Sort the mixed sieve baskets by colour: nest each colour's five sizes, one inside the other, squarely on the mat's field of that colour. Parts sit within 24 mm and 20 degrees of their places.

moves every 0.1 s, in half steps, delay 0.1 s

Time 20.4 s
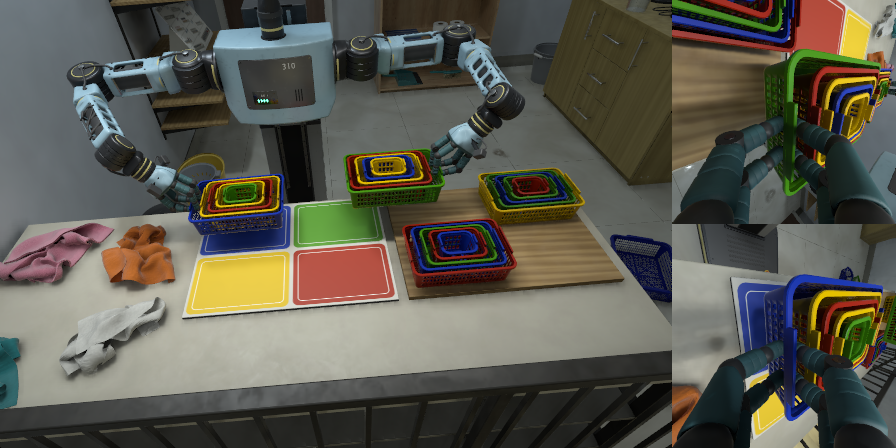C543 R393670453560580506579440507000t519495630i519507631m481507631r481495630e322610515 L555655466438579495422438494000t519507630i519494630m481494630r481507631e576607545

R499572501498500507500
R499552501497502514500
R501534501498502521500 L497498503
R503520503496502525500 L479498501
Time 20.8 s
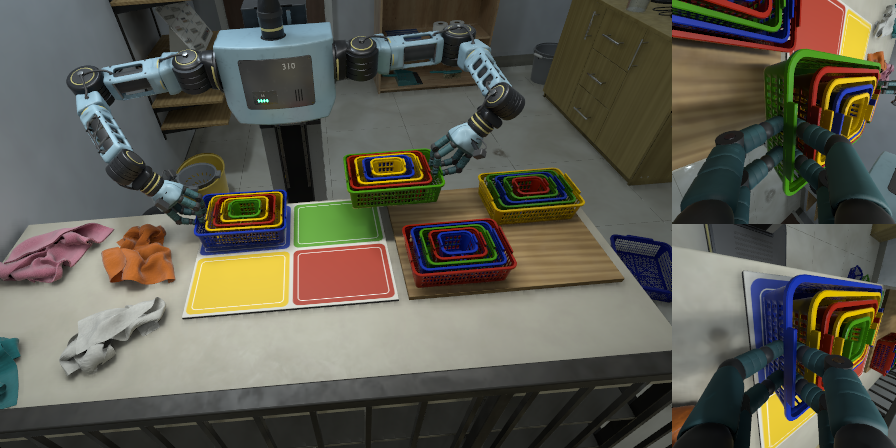C543 R393681453556583505582444507000t519495630i519507631m481507631r481495630e323612512 L555655466438579495422438494000t519507630i519494630m481494630r481507631e576607545

R503514503498500530500t500514493i500468476m500468476r500520489 L453498500e501504501
R503508503498500524500t500506497i500485492m500485492r500509496 L422498499e501508501
R501504501498500516500t500499500i500501500m500501500r500499500 L398496497500500500500
Rt500497500i500503500m500503500r500497500 L381496496
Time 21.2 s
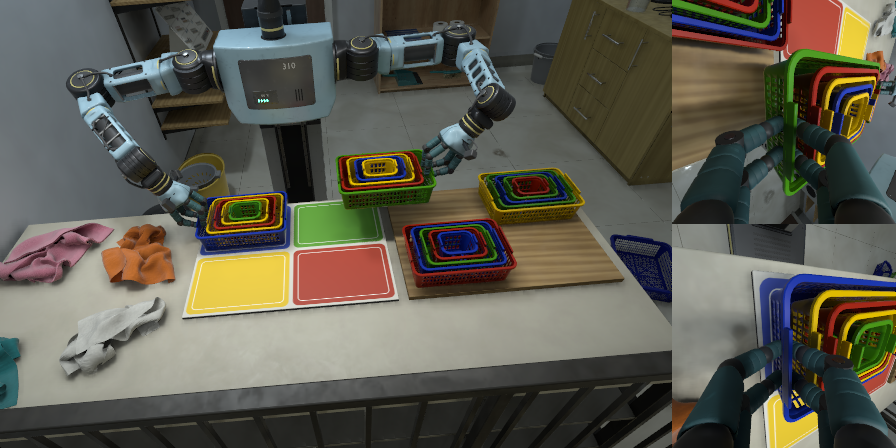C543 R393683453544590504590456508000t519494630i519507631m481507630r481494630e323613509 L548656466439579495421438494000t519507630i519494630m481494630r481507631e576607545

Rt500496500i500505500m500505500r500496500 L374498494
R497494503t500491500i500508500m500508500r500491500 L371508494501500501500
R494484503t500492501r500491501 L377520495
R491472503i500504500m500505500r500494501 L397530498
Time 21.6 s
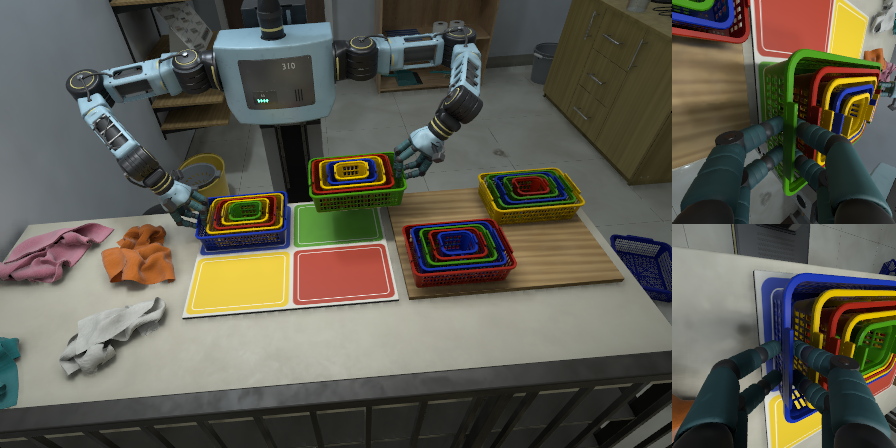C543 R393683453542591504590458508009t519488630i519513631m481513631r481488630e324613508 L529656464440580496420440494000t519507630i519494630m481494630r481507631e576608543

R490464501m500502500 L421534500i500526485m500526485r500465470
R490450501 L452526501
R491432503t500502500i500498500m500498500r500502500 L474516502
R500420503t500503499i500496499m500496499r500504499
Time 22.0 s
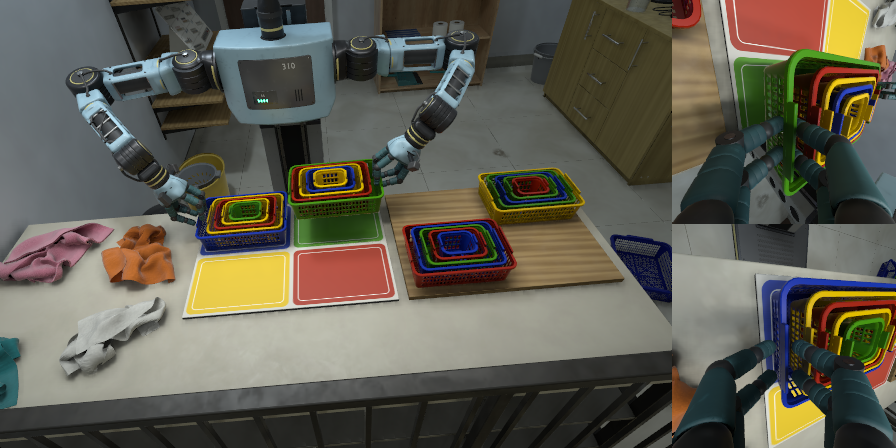C543 R392678453542591504590458508016t519484631i519516631m481516631r481484631e323612510 L517661464440580496421440493000t519507630i519494630m481494630r481507631e577609538

R508418506500502500500t500502500i500498500m500498500r500502500
R510438507t500503499i500496499m500496499r500505499
R507462504t500500501i500500501m500500501r500499501
hold
